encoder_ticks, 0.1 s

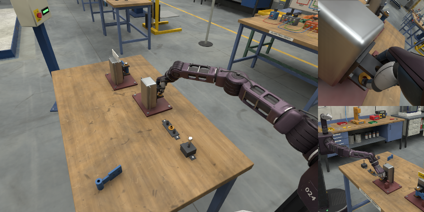R joints 114 76 -123 45 81 -55 45, 434 -705 82, 11 4 -99, 35 -94 0, 13, tips 13 26 104, 20 51 105, 5 51 105, -8 34 56, -18 32 50. Torso joints 588. Base. Camera 637 127 681, -18 -75 -64, -98 21 3
3347,2915,651,2557,2965,1426,2560,13,13,26,104,20,51,105,5,51,105,-8,34,56,-18,32,50,588,0,0,2048

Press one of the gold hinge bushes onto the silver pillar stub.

3342,2913,651,2552,2970,1430,2559,0,16,50,93,18,41,100,5,40,99,-8,34,54,-17,33,48,588,0,0,2048
